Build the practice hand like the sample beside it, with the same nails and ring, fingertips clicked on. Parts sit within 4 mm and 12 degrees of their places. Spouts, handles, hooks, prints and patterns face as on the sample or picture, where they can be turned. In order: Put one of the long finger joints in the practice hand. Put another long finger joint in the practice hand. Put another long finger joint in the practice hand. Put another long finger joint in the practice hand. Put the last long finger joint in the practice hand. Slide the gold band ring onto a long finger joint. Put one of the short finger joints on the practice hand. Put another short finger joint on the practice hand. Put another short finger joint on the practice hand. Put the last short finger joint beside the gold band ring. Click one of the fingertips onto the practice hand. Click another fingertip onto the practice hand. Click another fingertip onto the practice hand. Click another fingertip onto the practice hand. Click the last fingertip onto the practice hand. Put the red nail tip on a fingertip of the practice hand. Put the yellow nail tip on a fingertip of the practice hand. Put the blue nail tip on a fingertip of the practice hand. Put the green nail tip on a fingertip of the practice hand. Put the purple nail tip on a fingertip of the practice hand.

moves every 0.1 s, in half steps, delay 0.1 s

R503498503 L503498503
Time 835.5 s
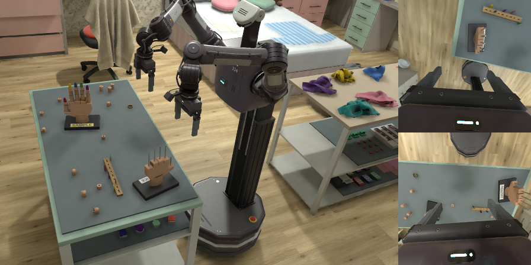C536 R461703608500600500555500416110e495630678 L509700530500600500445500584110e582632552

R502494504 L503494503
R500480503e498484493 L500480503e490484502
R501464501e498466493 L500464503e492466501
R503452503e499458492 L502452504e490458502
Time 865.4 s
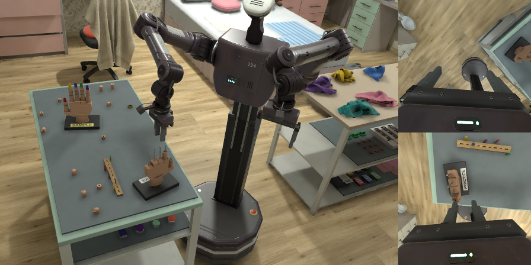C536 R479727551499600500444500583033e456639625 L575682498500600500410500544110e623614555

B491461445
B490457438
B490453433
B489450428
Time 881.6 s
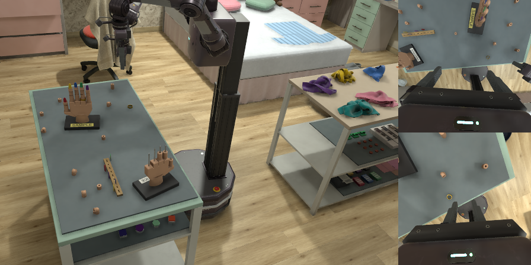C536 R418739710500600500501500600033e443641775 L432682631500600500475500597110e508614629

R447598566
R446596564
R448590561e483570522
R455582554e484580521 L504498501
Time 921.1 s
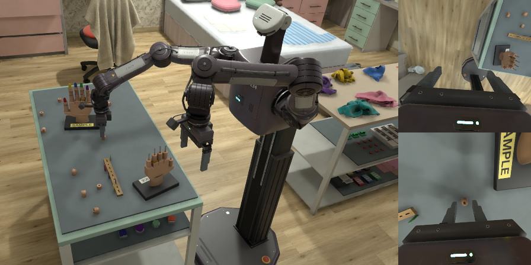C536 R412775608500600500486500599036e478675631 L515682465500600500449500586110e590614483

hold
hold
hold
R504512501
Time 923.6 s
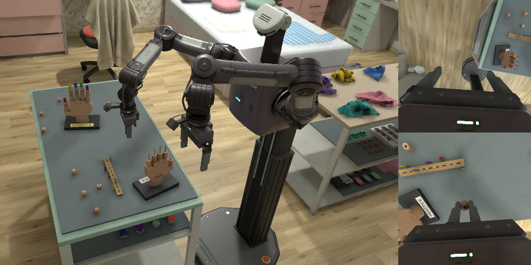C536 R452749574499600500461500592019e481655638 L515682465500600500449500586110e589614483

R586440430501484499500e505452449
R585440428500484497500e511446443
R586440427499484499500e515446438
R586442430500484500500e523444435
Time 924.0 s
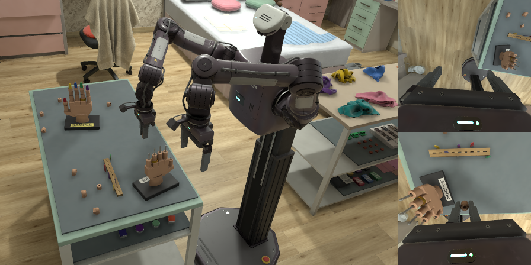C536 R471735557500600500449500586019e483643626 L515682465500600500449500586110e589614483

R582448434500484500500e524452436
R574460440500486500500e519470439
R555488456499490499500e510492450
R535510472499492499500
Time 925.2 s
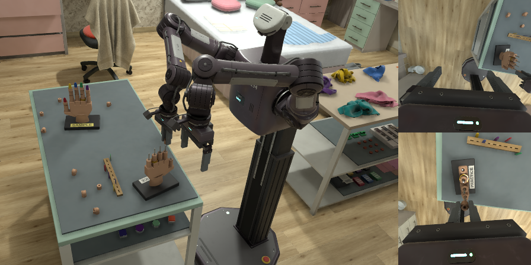C536 R491728540500600500438500579019e487636612 L516682464500600500449500586110e589614483

hold
hold
hold
R500504503
R500510503
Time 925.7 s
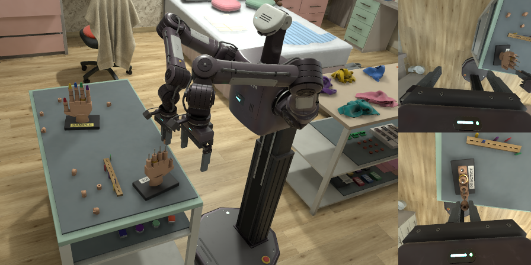C536 R491728541500600500438500579019e487636612 L515682465500600500449500586110e589614483

R501518501
R501524501
R501530501
R502532504
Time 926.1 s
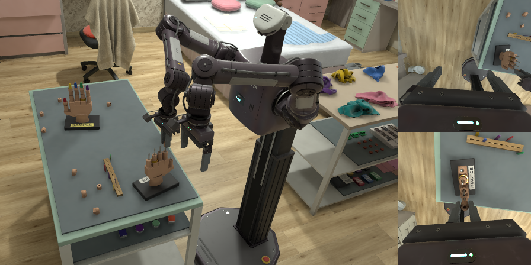C536 R491733540500600500438500579019e486639611 L515682464500600500449500586110e589614483

R502528504
R501520501
R501510501
hold
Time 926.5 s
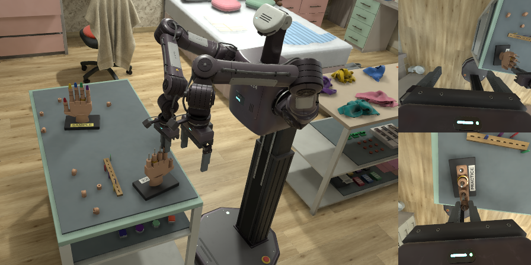C536 R491738541500600500438500579019e485641610 L515682465500600500449500586110e589614483

hold
hold
R502500504500500500512
hold
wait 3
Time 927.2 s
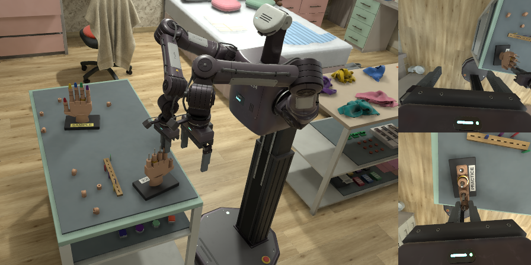C536 R491738541500600500438500579023e485641610 L515682464500600500449500586110e589614483

R501500501
R501484501
R501458501
R501444501
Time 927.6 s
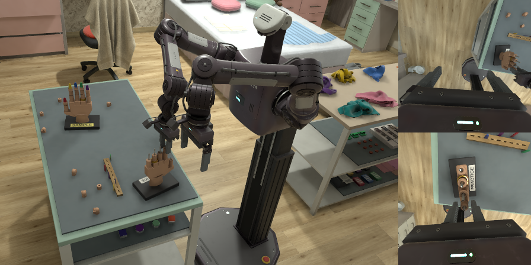C536 R491736541500600500438500579031e486639611 L515682464500600500449500586110e589614483

R503450503
R503466503
R501484501
hold
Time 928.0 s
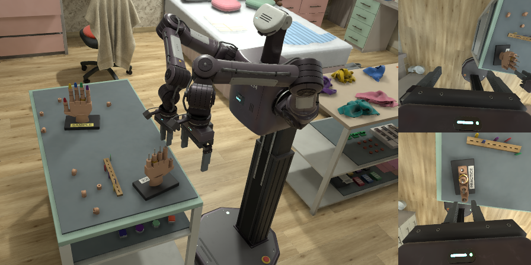C536 R491727541500600500438500579031e487636612 L516682465500600500449500586110e589614483

hold
hold
B500499501
B499494502
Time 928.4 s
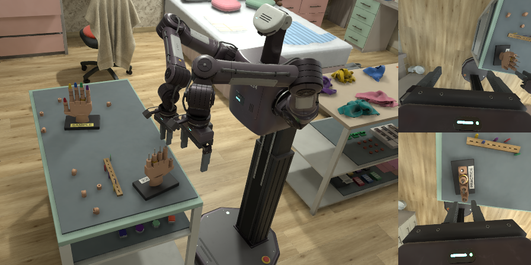C536 R491727541500600500438500579031e487636612 L515682464500600500449500586110e589614483

B497488504
B496482505
B495476507
B494470509
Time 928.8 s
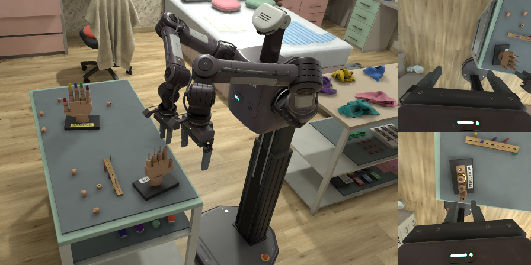C536 R490727544500600500437500578031e484636618 L515682469500600500447500585110e589614490

B493465511
B492460513
B491455514
B490451516
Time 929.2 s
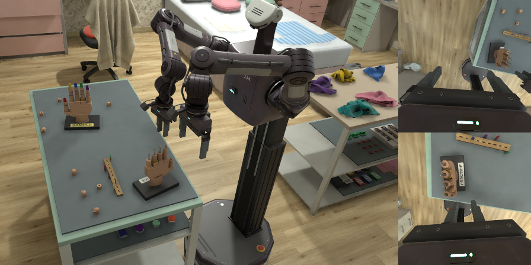C536 R485727557500600500434500575031e477636630 L514682482500600500444500583110e586614507

B489447517
B488443518
B488440519
B487438520
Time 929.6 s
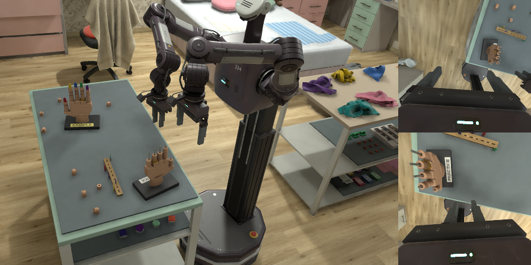C536 R479727574500600500430500572031e466636648 L511682501500600500440500580110e582614531

R500500503 B487435520
B487433521
B487433521
B487432521
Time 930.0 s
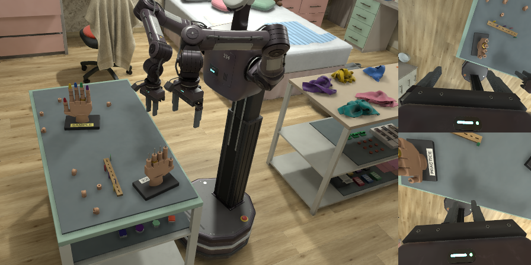C536 R469727595500600500426500567031e451636667 L506682524500600500435500576110e575614558

B487432521
B487433522
B487435521
B487436520
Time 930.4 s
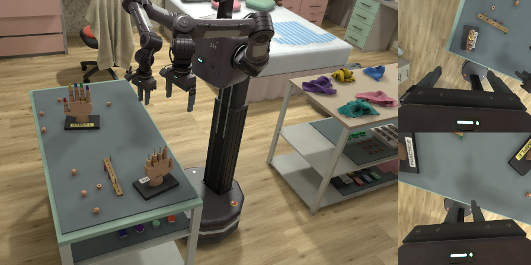C536 R458727615500600500422500562031e435636686 L499682547500600500430500571110e566614585

B487438520
B488440519
B489444518
B489448516
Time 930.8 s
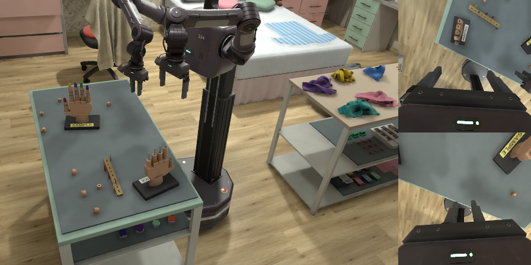C536 R446727633500600500418500557031e420636702 L492682567500600500426500567110e556614609

B490452515
B491456514
B492462512
B493467510
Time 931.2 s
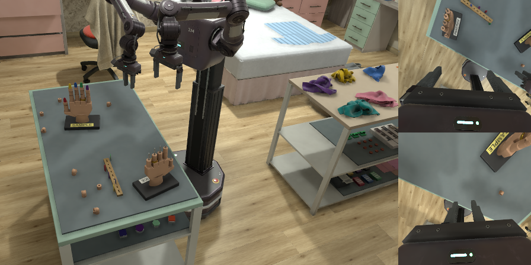C536 R437727646500600500415500553031e408636713 L485682583500600500423500564110e548614626

B494472509
B496478508
B497484505
B498490503
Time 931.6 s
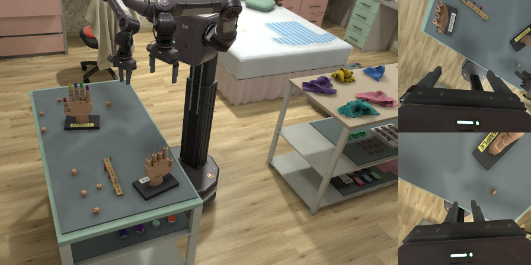C536 R431727653500600500414500551031e402636719 L482682591500600500421500562110e544614635

hold
hold
hold
hold
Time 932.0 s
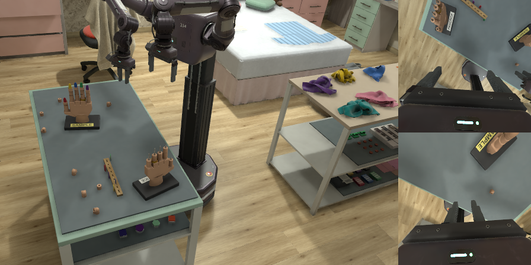C536 R431727654500600500414500551031e401636719 L481682592500600500421500561110e544614636

hold
hold
R465516515500510500505
R431534524500522500500
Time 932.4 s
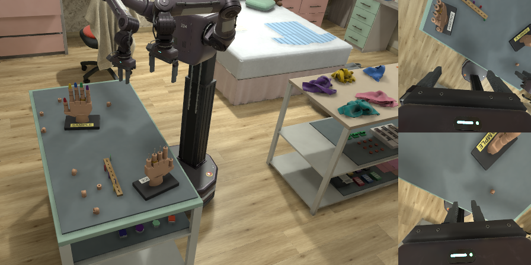C536 R430727654500600500414500551031e400637720 L482682592500600500421500561110e544614636

R408544531499530499500
R396550536500534500500
R392552538500534500500
R393550536500534500500e475530537
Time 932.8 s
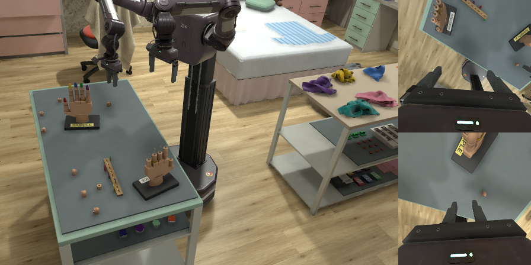C536 R409738660500600500429500570036e392645730 L481682592500600500421500561110e544614636

R396550533499534501500e481528531
R397550535499534501500e483532522
R394550535499534501500e483540519
R394552535500534500500e484548515
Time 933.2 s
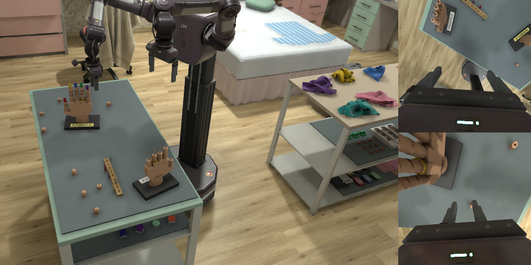C536 R385750668500600500450500586036e387652738 L481682592500600500421500561110e544614636

R394552535500534500500e488550508
R396550533500534503500e492548501
R397550535500532503500e494554492
R399548533499532501500e500552479
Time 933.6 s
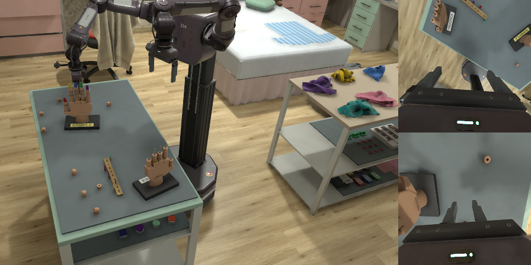C536 R361762675500600500474500597036e385663739 L481682592500600500421500561110e544614636

R404546533499532501500e507544468
R414542528499528501500
R437536519499522501500
R462528512500514500500
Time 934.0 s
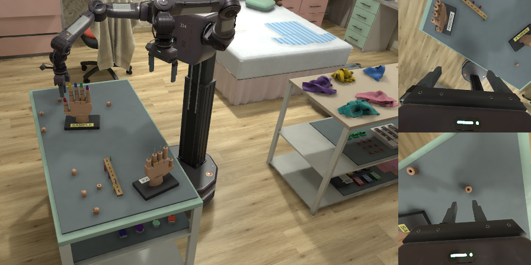C536 R340772682500600500497500600036e386672733 L481682592500600500421500561110e544614636

R483512507
R497500503500502503500
R504496501
hold
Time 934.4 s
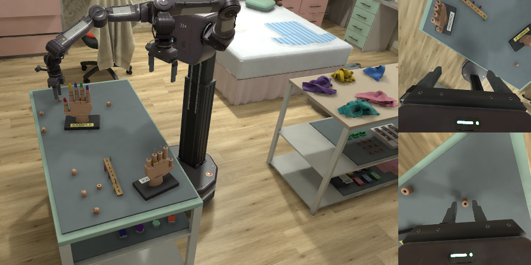C536 R336775683500600500501500600036e387674731 L481682592500600500421500561110e544614636

hold
hold
R506498500
hold
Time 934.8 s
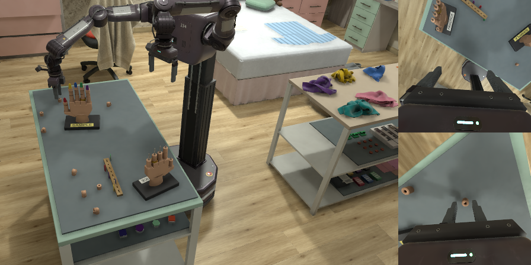C536 R336775683500600500501500600036e387674731 L481682592500600500421500561110e544614636

hold
hold
R509500505
R510506506
R509514505
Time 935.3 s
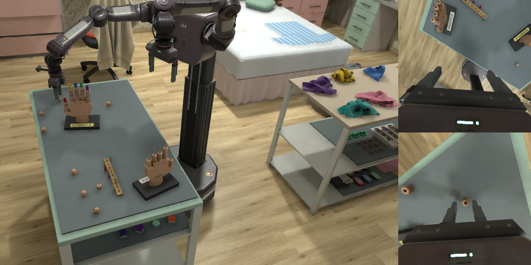C536 R337776683500600500501500600036e387674732 L481682592500600500421500561110e544614636

R506522502
R504524501
R504520501500500500464
hold
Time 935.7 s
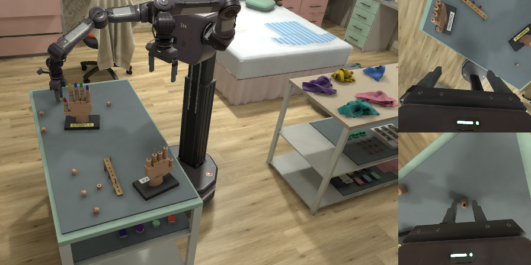C536 R337781683500600500501500600036e387678730 L481682592500600500421500561110e544614636

R503500503
hold
hold
hold
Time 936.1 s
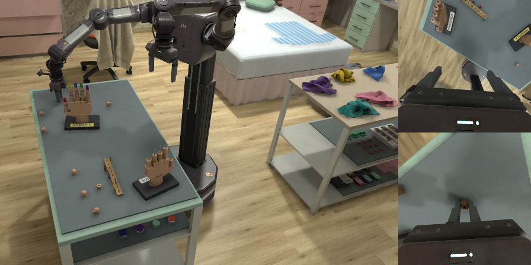C536 R337782683500600500501500600019e387678730 L481682592500600500421500561110e544614636

R506492500
R513466498
R522434496
R540414488
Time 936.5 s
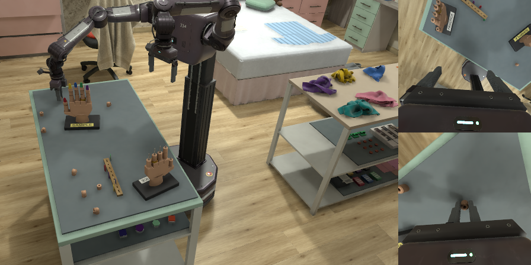C536 R339775682499600500501501600019e386673734 L481682592500600500421500561110e544614636

R558404479
R565400478
R565400475501498499500
R564402473e507450501
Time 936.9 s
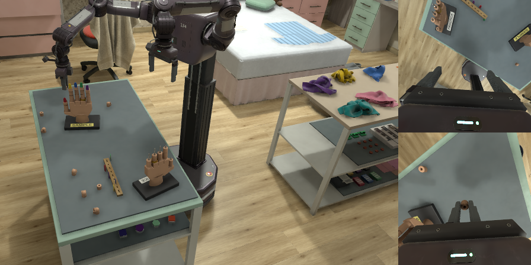C536 R352753677499600499501501600019e385662741 L481682592500600500421500561110e544614636

R564402473e512442492
R565402475e518434486
R565404475e523430483
R560410478e527430481
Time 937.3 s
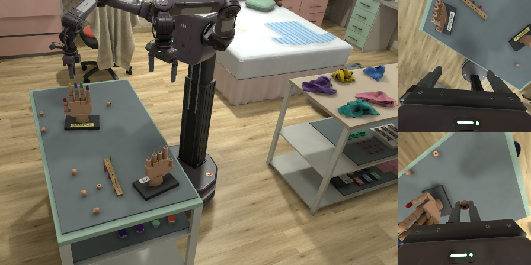C536 R366732671500600500500500600019e388647741 L481682592500600500421500561110e544614636

R554418481e527442481
R542436486e526454483
R528458490e523464483
R514478496e512480487
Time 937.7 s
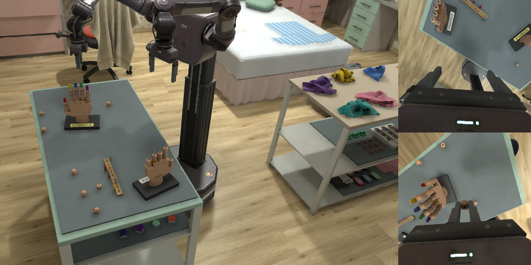C536 R375718667500600500500500600019e394636739 L482682592500600500421500561110e544614636

R506492500
hold
hold
hold
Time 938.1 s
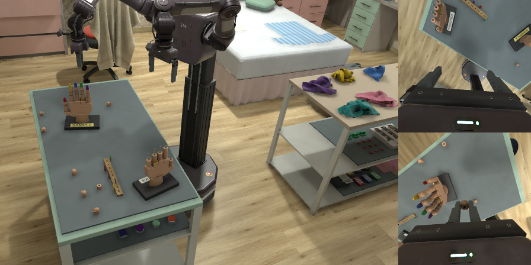C536 R375717667500600500500500600019e394635739 L481682592500600500421500561110e544614636

hold
B501503504
B505511517
B511522534
B515532549
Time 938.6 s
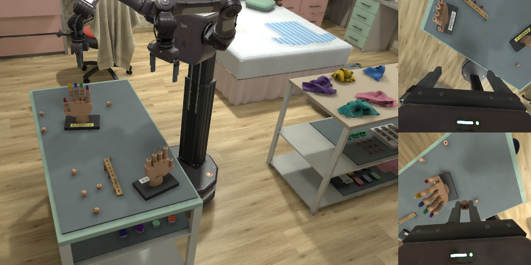C536 R378717661501600499497501600019e396635728 L487681590501600499419501559110e551614633

B517540559
B518544564
B518543563
B517538558
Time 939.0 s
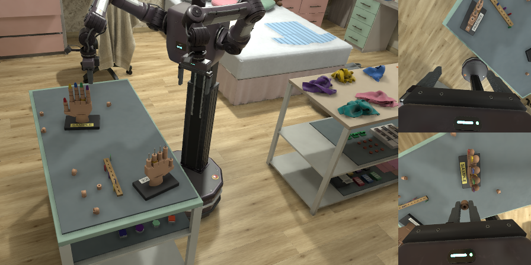C536 R406717618500600501478499598019e410635689 L526683567500600501410500543110e581614624

B513530547
B509520532
B504509514
B504505509
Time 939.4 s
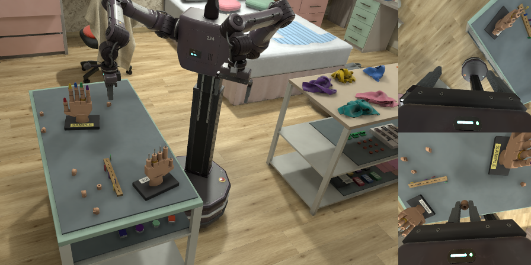C536 R428716594499600500466500594019e420635669 L554682560500600500405500531110e597614623

B510509520
B520519538
B527527552
B531533561
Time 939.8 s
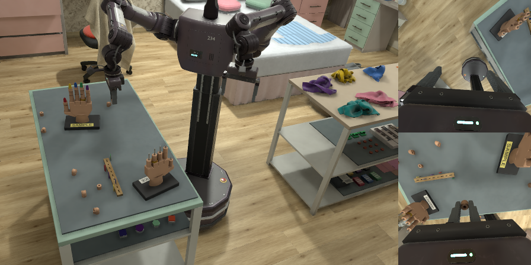C536 R437717581501600499459501591019e430635647 L565681557501600499403501523110e609614620

B533536565
B532534562
B527529554
B520521541
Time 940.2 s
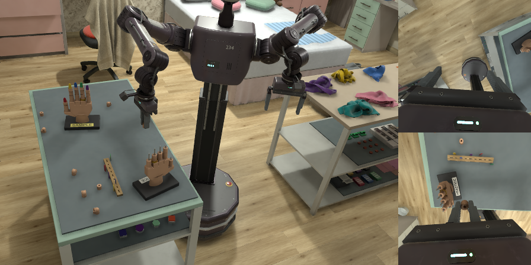C536 R478717544499600501442499581019e452635612 L608683545500600501400500504110e635614619

B512513526
hold
hold
hold
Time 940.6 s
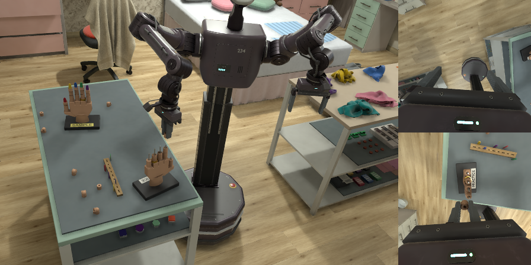C536 R491717536500600500437500577019e458635605 L621682546500600500400500497110e640614620

hold
hold
hold
hold
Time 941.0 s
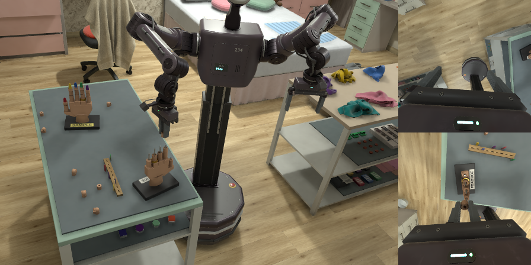C536 R489717537500600500437500578019e459635604 L619682546500600500400500497110e640614619

hold
hold
hold
R485502505500502500500
